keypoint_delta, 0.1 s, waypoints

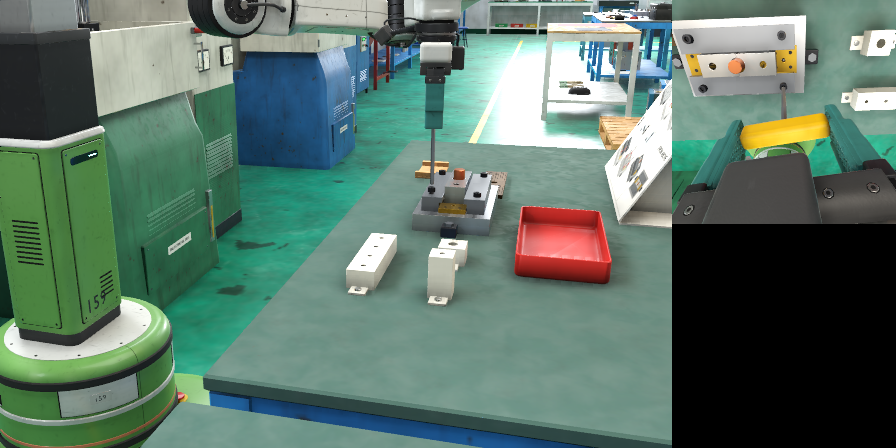R 162 208 1210, 0 100 0, -12 0 -99, 83. Base. Camera 398, 0 31 95, 100 1 0

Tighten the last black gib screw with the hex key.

R500500501438500475560499521 B500500500
